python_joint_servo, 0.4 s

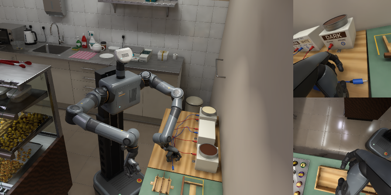R joints 72 83 -77 96 -102 71 29, 605 -344 251, 81 -10 -58, -59 -20 -78, 13, tips 17 26 108, 26 67 109, 6 44 75, -13 40 67. L joints 79 29 -103 81 -125 78 -25, 546 73 35, 22 -14 -97, -37 -93 5, 13, tips 17 -26 108, 26 -67 109, 6 -44 75, -13 -40 67. Torso joints 726. Base. Camera 1265 -940 1254, -62 61 -49, 69 72 3
right.servo_j([1.264, 1.446, -1.343, 1.684, -1.779, 1.233, 0.512])
right.gripper.move(0.013)
right.move_thumb(0.017, 0.026, 0.108)
right.move_index(0.026, 0.067, 0.109)
right.move_middle(0.006, 0.044, 0.075)
right.move_ring(-0.013, 0.040, 0.067)
left.servo_j([1.381, 0.513, -1.798, 1.418, -2.185, 1.365, -0.433])
left.gripper.move(0.013)
left.move_thumb(0.017, -0.026, 0.108)
left.move_index(0.026, -0.067, 0.109)
left.move_middle(0.006, -0.044, 0.075)
left.move_ring(-0.013, -0.040, 0.067)
torso.move(0.726)
base.move(0.000, 0.000, 0.000)

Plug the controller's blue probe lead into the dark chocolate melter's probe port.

right.move_index(0.026, 0.066, 0.109)
right.move_ring(-0.013, 0.040, 0.066)
left.servo_j([1.380, 0.506, -1.801, 1.415, -2.192, 1.358, -0.441])
left.gripper.move(0.014)
left.move_middle(0.006, -0.044, 0.074)
